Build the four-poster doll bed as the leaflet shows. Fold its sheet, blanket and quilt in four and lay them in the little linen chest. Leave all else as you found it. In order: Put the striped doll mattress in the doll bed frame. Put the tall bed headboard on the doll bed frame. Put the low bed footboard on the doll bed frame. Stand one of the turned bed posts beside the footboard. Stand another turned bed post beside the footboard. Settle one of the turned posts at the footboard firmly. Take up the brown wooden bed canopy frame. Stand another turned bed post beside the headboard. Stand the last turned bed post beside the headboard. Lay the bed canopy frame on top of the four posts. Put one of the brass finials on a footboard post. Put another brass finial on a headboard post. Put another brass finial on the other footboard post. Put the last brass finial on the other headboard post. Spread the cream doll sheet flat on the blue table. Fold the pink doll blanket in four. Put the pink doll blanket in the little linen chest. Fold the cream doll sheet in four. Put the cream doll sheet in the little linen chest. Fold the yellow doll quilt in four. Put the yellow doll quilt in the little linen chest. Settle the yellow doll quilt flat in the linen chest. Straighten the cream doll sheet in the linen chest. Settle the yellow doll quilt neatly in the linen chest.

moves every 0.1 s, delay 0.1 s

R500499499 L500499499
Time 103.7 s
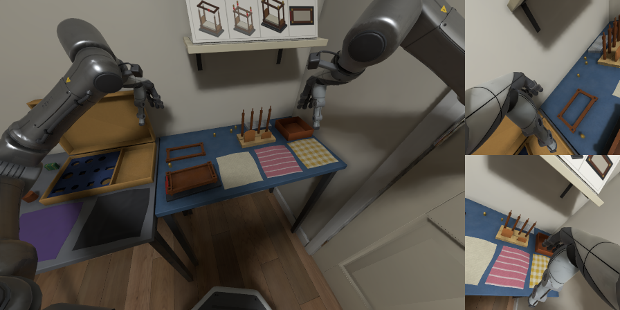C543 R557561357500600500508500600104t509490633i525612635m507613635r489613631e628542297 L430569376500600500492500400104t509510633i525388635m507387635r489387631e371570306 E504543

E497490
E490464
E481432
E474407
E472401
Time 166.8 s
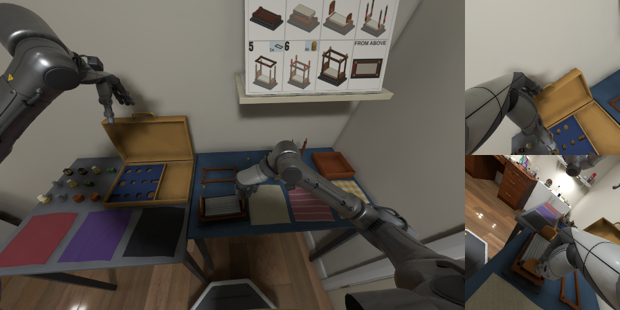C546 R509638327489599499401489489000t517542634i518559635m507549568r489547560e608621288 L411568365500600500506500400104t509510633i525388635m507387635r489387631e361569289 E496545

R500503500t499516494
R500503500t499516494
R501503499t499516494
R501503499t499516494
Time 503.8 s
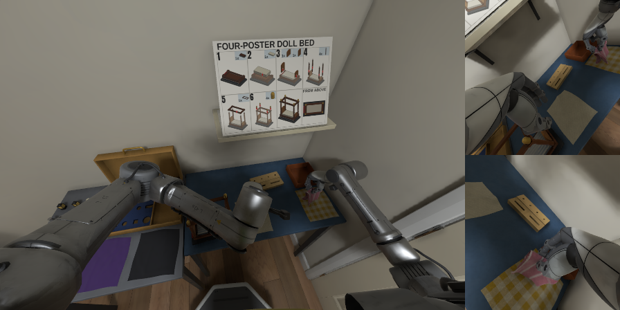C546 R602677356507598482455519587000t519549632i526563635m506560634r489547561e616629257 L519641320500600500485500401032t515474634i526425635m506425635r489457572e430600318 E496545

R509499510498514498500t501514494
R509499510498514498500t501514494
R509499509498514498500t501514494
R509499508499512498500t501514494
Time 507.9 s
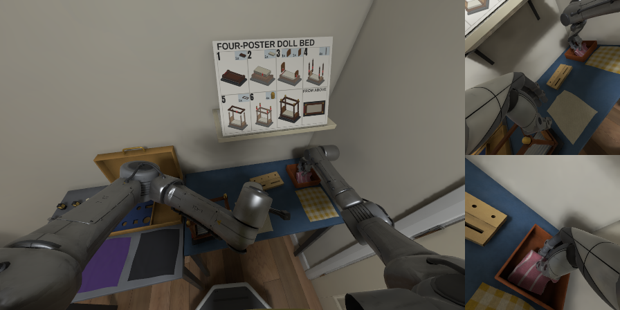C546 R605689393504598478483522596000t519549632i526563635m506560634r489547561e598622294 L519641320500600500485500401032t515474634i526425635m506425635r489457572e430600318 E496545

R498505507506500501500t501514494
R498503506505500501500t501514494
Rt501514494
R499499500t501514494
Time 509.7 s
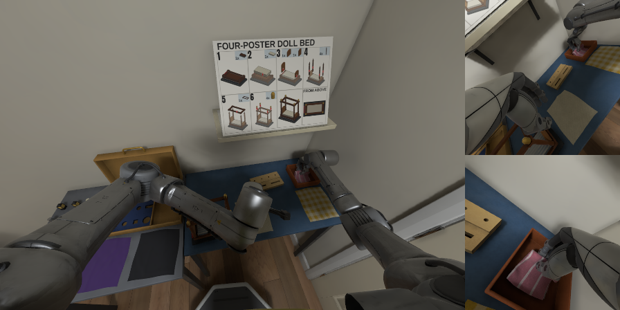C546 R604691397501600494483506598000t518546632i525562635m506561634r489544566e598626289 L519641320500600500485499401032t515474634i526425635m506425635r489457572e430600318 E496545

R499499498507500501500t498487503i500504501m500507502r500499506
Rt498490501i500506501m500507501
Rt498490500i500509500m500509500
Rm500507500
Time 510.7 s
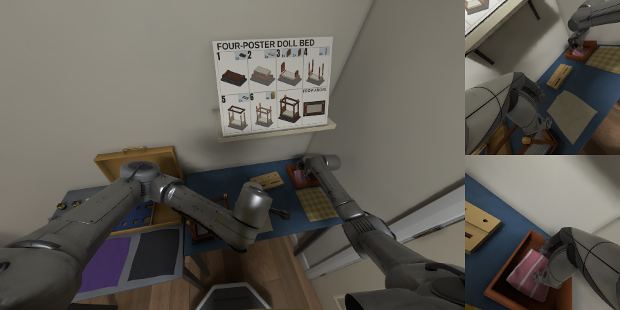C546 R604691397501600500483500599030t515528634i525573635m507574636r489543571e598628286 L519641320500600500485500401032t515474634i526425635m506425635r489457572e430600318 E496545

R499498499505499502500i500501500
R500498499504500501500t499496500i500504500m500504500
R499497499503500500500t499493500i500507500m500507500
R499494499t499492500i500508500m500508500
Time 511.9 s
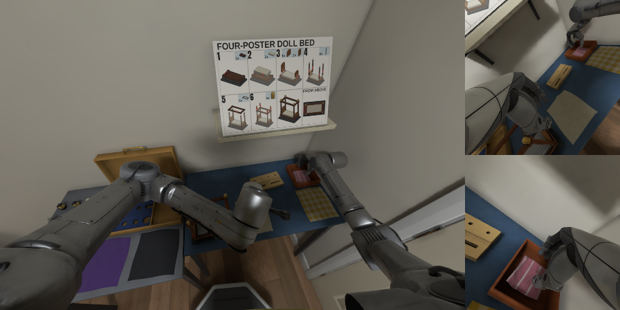C546 R603679393499600505483495598043t514522634i526581635m507582635r489543571e603630278 L519641320500600500485499401032t515474634i526425635m506425635r489457572e430600318 E496545

R496488486t500504500
R497492491t501510498i500494499m500495499r500500498
Rt500498500i500499500m500499500r500499500
R499499499499500500500
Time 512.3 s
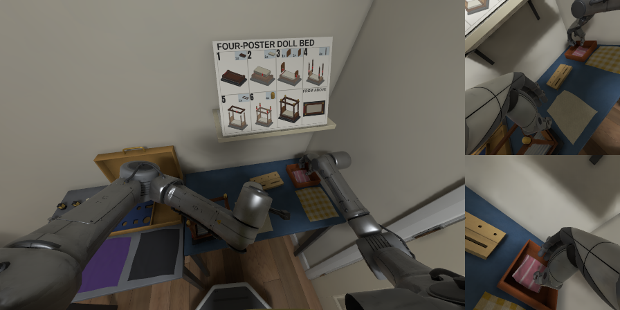C546 R602676389499600505483495598031t515529633i526576635m507577634r489544570e605631275 L519641320500600500485500401032t515474634i526425635m506425635r489457572e430600318 E496545

R499499499i500503501m500502501
hold
R499498497i501500500
R493498492i500499500
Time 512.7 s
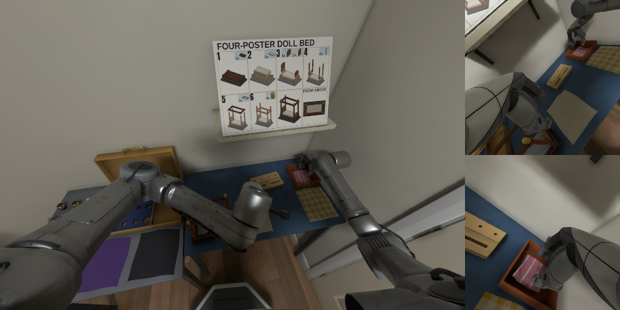C546 R602676389499600504483496598041t514522634i526579636m507579635r489543571e605631275 L519641320500600500485500401032t515474634i526425635m506425635r489457572e430600318 E496545

R487498485499499500500t500501500e495507491
R480499477499498501500m500499500
R476499472499498501500i500498500m500498500
R472500468498498500500t500502500
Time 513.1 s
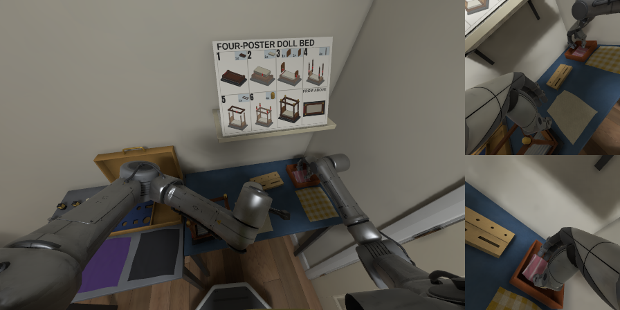C546 R595676381498600503481497598039t514523634i526578636m507578635r489543571e603635268 L519641320500600500485499401032t515474634i526425635m506425635r489457572e430600318 E496545

R470500466498498500500t500508499i500495499m500496499r500501499
R467501466498498501500t500502500i500499500m500499500r500500501
R466502467498498501500t500504499i500497499m500497499r499500500
R466503469498498501500t500498500i500501500m500501500r500500501
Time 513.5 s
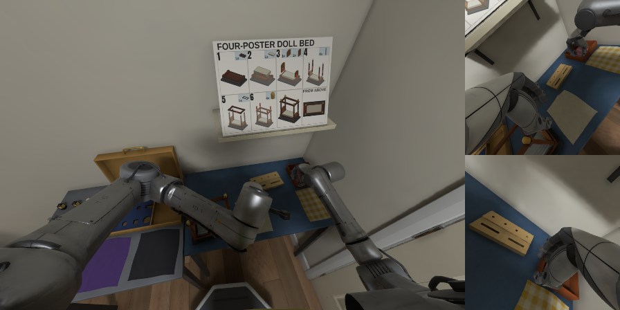C546 R582676368498600501479499598031t515528634i526575635m507575635r489543571e600640258 L519641320500600500485499401032t515474634i526425635m506425635r489457572e430600318 E496545

R464505470499498501500
R464506471499498501500t500498501m500501501
R463507471499498502500
R462508472499498502500
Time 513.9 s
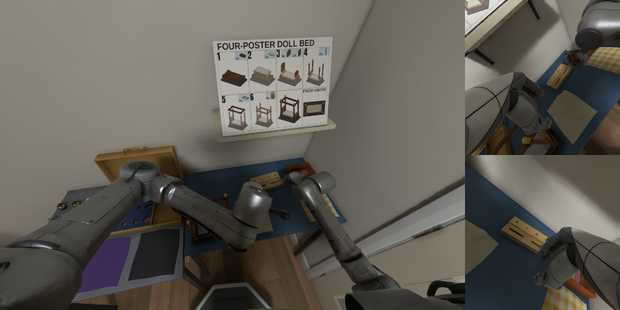C546 R568679356497600500476500597034t515526634i526575635m507576636r489544572e594645248 L519641320500600500485499401032t515474634i526425635m506425635r489457572e430600318 E496545

R463508472499498501500m500499500
R462508472499498501500
R463509473
R467513476500499501500
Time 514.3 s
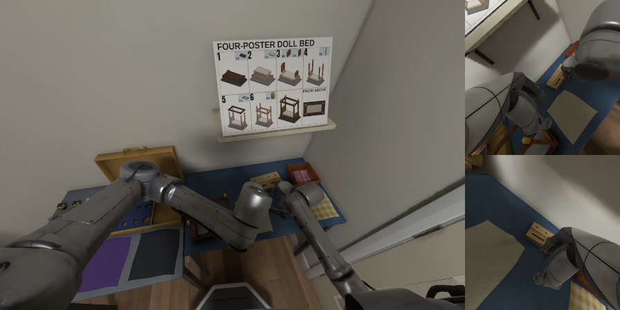C546 R552683345495600498474500597033t515526634i526575635m507575636r489544572e586648240 L519641320500600500485499401032t515474634i526425635m506425635r489457572e430600318 E496545

R472516480500499501500
R479520485500499501500
R485521489
R491517493
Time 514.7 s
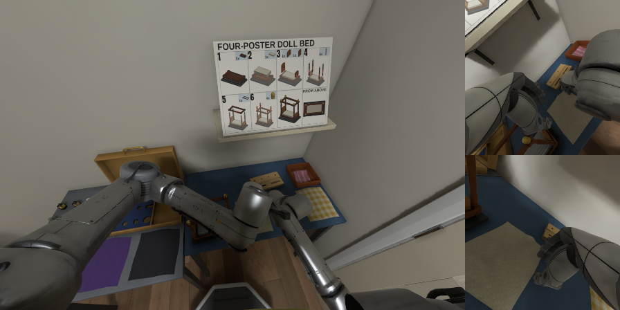C546 R544690339494600498473500596033t515526634i526575635m507575636r489544572e579650234 L519641320500600500485500401032t515474634i526425635m506425635r489457572e431600319 E496545

R494512496
R496506497
hold
hold
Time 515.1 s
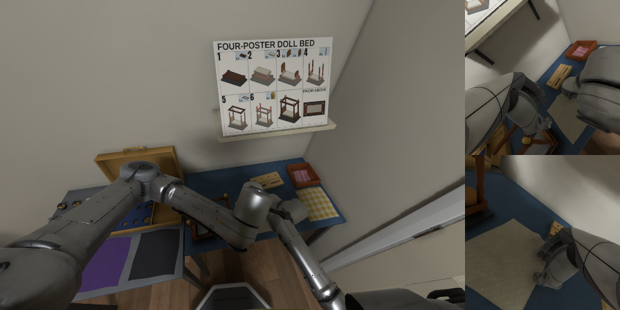C546 R542694338494600499473500596033t515526634i526575635m507575636r489544572e578650232 L519641320500600500485500401032t515474634i526425635m506425635r489457572e430600319 E496545

R500499499
hold
hold
hold
hold
R500500500
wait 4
R499501499
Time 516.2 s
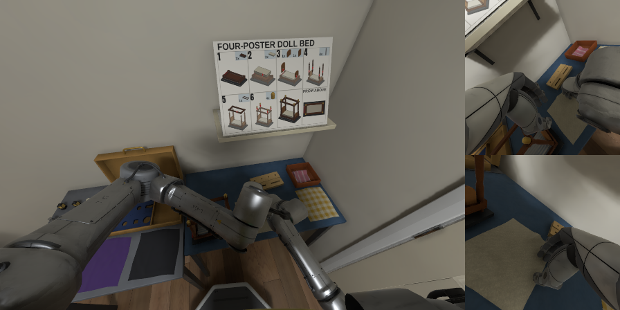C546 R542694339494600499473500596033t515526634i526575635m507575636r489544572e578650232 L519641320500600500485500401032t515474634i526425635m506425635r489457572e430600319 E496545

R499503499
R499504499
R499503499
R499502499
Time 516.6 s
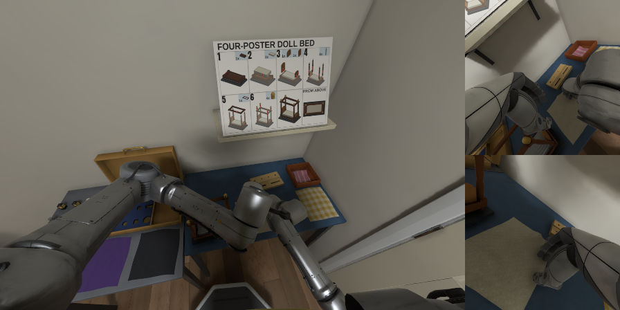C546 R542695339494600499473500596033t515526634i526575635m507575635r489544572e578651232 L519641320500600500485500401032t515474634i526425635m506425635r489457572e430600319 E496545

R500502498t500502500i500498500m500498500
Rt501508498m500497499r500500499
R500502499t501516496i499493499m500493498r500500497
Rt502521494i499491498m500491497
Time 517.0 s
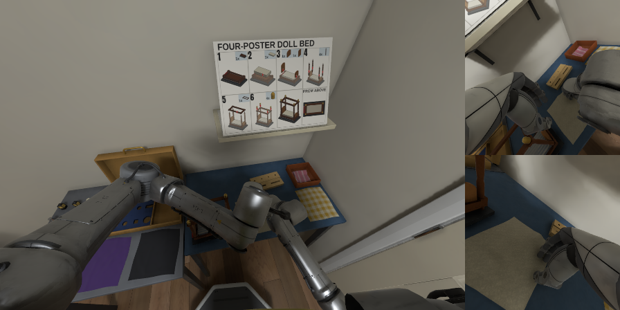C546 R542696339494600499473500596021t516534632i525572635m507571634r489544570e578651232 L519641320500600500485500401032t515474634i526425635m506425635r489457572e431600319 E496545

R499502499t501516495i499491498m500492498r500500497
Rt500509498m500495499r500500497 L499499499
Rt498500501i500498500m500498500r500500497
R500501499t498495503i500501501m500501502r500500497
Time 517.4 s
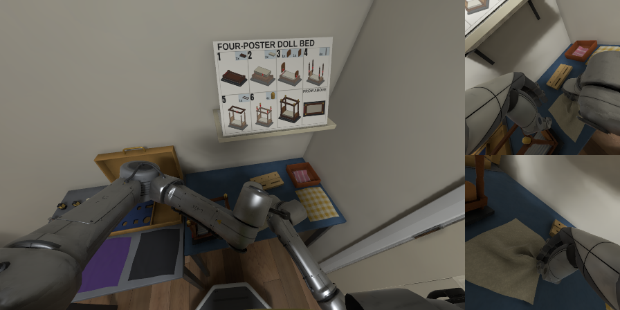C546 R542696339494600499473500596000t519548629i525564633m507563632r489544566e578651232 L519641320500600500485500401032t515474634i526425635m506425635r489457572e430600319 E496545

R500502499t498494503r500501497
Rt498494503r500501497
Rt499495502i501502502m500502502
Rr500501500
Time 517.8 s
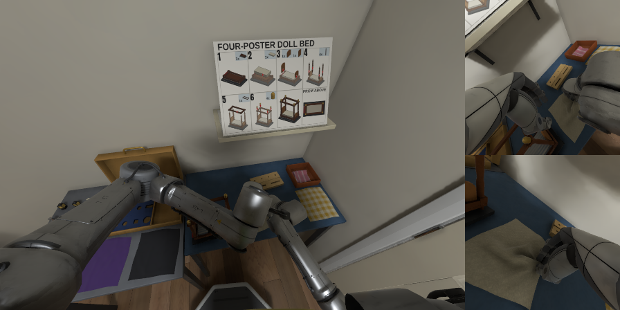C546 R542696339494600499473499596004t517543632i525564634m507563633r489545563e578651232 L519641321500600500485500401032t515474634i526425635m506425635r489457572e430600319 E496545

Rt499494502i501503501m500503502
Rt498493502i501504501m500504502r500499504
Rt498491502i501505501m500506502r500498507
Rt498490502i500505501m500507502r500498507
R500503498t498490502m500507502
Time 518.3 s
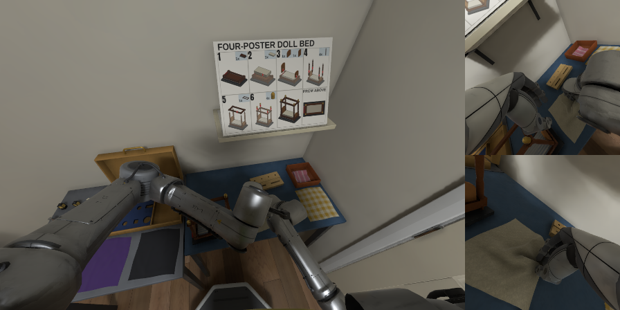C546 R542696339494600499473499596011t517539633i525567635m506566634r490543570e578651233 L519641321500600500485500401032t515474634i526425635m506425635r489457572e430600319 E496545

R500502498t498490502i500504501m500506502r500500502
Rt499492502i501501501m501503502
hold
Rt500500501i500497500m500498501
Rt501506499i499496499m500498500
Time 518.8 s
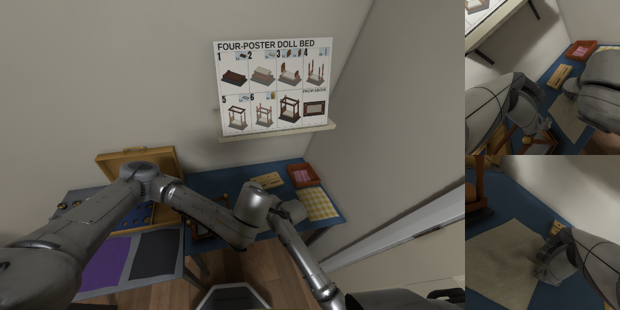C546 R542696339494600499473500596019t516533634i526569636m507568635r490543571e578651232 L519641321500600500485500401032t515474634i526425635m506425635r489457572e430600319 E496545

R500503498t501515496i499492498m499494498r500500497
R500502499t502519494i499491497m499493497
Rt501518493i499491497m500492497r500500497
Rt500510496r500500497
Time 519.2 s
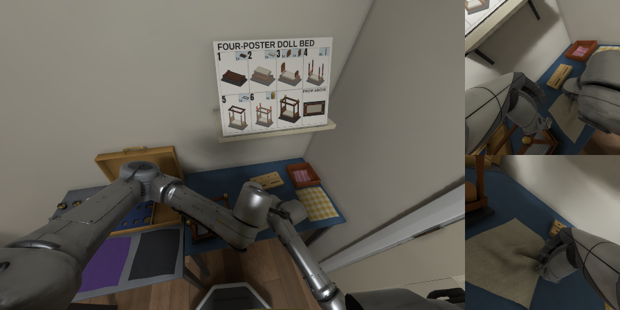C546 R542696339494600499473500596000t518547631i525561634m506561633r490543569e578651232 L519641320500600500485500401032t515474634i526425635m506425635r489457572e430600319 E496545

R499501498t500507497i499496499m500498499r500500497
Rt499505498m500499500r500500497
R499502499t499503500i500497500m500500501r500501497
Rt499500500i500498500m500501501r500501497
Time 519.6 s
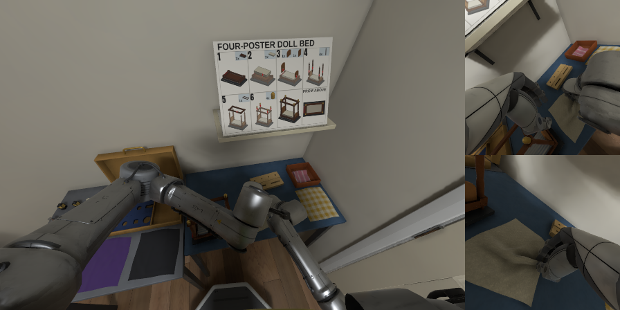C546 R542696339494600499473499596000t518548631i525561634m507559633r490543565e578651232 L519641320500600500485500401032t515474634i526425635m506425635r489457572e430600319 E496545

Rt499499501i500499500m500502501r500501497
Rt499498501i500500501m500502501r500501498
Rt499501500i500499500m500500501r499502499
Rt500503499i500499500
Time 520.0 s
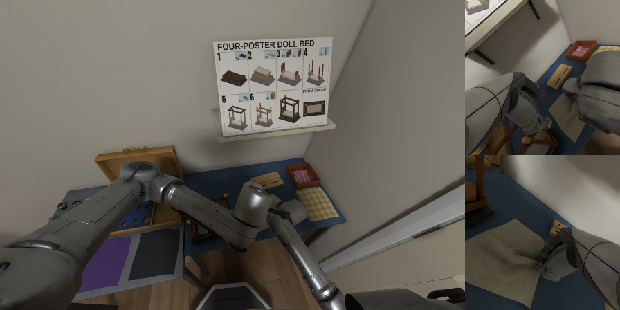C546 R542696339494600499473499596000t518545632i525559634m507560633r489546561e578651232 L519641320500600500485500401032t515474634i526425635m506425635r489457572e430600319 E496545

R500503498t500509497i499496499m500497499
Rt501513495i499494498m500495498
Rt501515493i499492497m500494497r500500499
Rt501516494
Rt501516494
R499503498t501516494i498492497m499495498
Rt501516493i498491497
Rt501516493m499494498
Rt501516493
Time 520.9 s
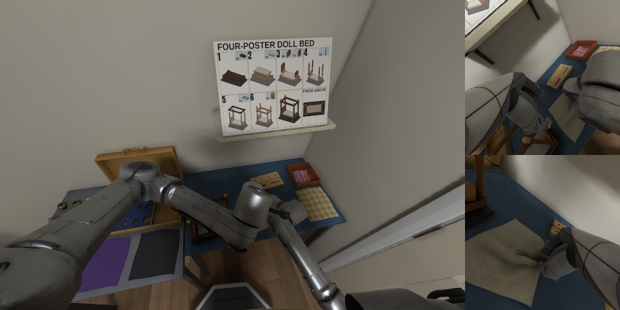C546 R542696339494600499473499596000t518547632i526559634m506556633r489546560e578651232 L519641321500600500485500401032t515474634i526425635m506425635r489457572e430600319 E496545

Rt501516493
Rt501516493m500495497r500501500
R500502498t501516493
R501499499t501516493
R504496500t501516493
R507494502t501516493
R510494503t501516493
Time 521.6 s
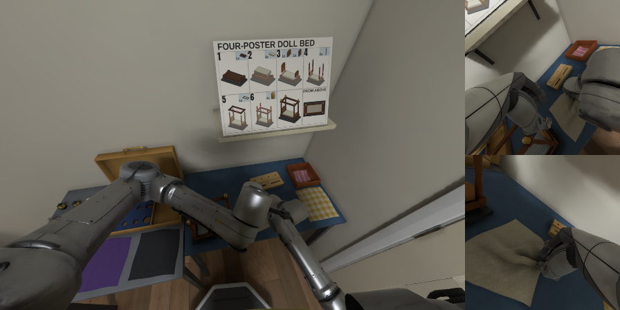C546 R544695339494600499473500596000t518547632i526560635m506556633r489547560e579650232 L519641320500600500485499401032t515474634i526425635m506425635r489457572e430600319 E496545

R513497504t501516493
R516499505t501516493
R518499507t501516493
R519499507t501516493
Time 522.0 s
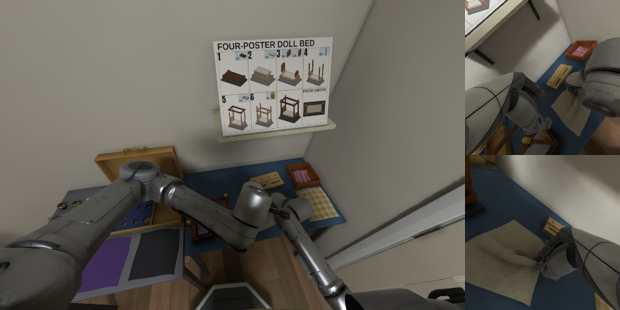C546 R550694341494600498473500596000t518548632i526560635m506556633r489547560e584649234 L519641320500600500485500401032t515474634i526425635m506425635r489457572e430600319 E496545

R520499506t501516493
R520499505t501516493 L501501500
R520499505t501516493 L505504502
R519499504t501516493 L510507506
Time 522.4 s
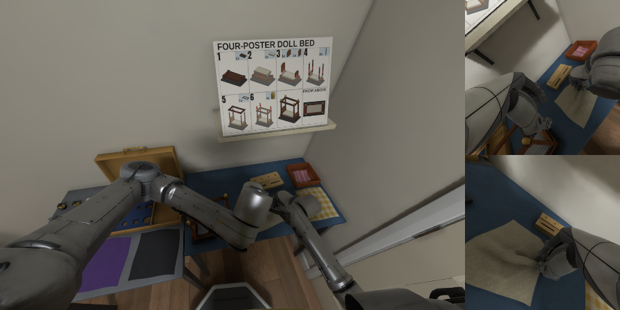C546 R558694344494600498473500596000t518548632i526560635m506556633r489547560e589647236 L520642321500600500485499401032t515474634i526425635m506425635r489457572e431600319 E496545

R520499504t501516493 L514510509501499499500
R520499504t501516493 L517512511
R521499504t501516493 L518514512
R520499503499501500500t501516493 L519514513500499499500e515501500
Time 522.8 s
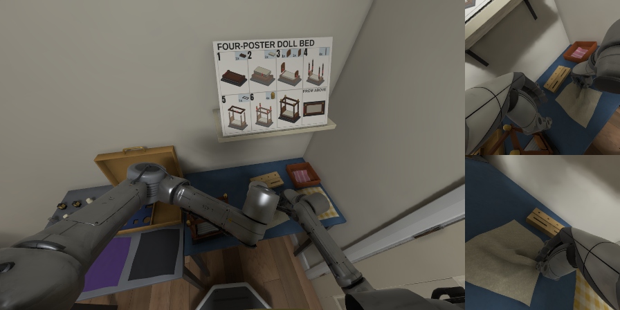C546 R567694346494600498473500596000t518548632i526560635m506556633r489547560e595645237 L527647325500600500486500401032t515474634i526425635m506425635r489457572e436601318 E496545

R520499503t501516493 L519514512e515501500
R519499504t501516493 L518515512e515503498
R520499504t501516493 L517517512501499499500e514504497
R519499504t501516493 L516518512501499498500
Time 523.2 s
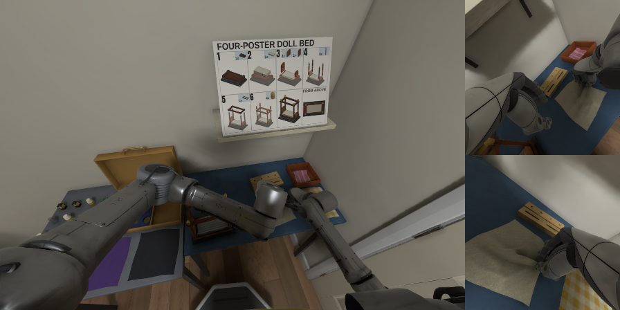C546 R575695347494600497474501596000t518548632i526560635m506556633r489547560e600643238 L535654331501600500488500401032t515474634i526425635m506425635r489457572e443602317 E496545

R518499503t501516493 L515519512
R516499502t501516493 L514520511500500498500
R513499502t501516493 L512521510
R511498502t501516493 L511522510
